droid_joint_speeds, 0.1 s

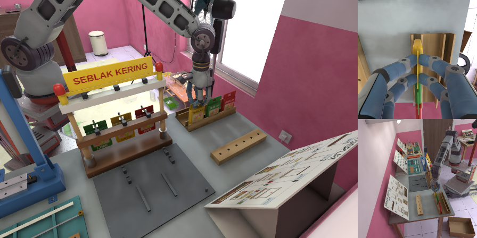R joints -16 45 81 0 54 -130, 910 187 126, 0 0 -100, -84 55 0, 0, tips 18 -6 146, 18 8 146, -18 6 147, -18 -7 146. Torso joints 414. Base. Camera 1113 -426 572, -32 70 -64, 90 43 1

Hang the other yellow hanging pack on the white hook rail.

[0.01, -0.32, 0.18, 0.00, 0.14, -0.01, 1.00, 0.000, 0.000, 0.000, 0.000, 0.000, 0.000, 0.000, 0.000, 0.000, 0.000, 0.000, 0.000, 0.000, 0.000, 0.000, 0.00]
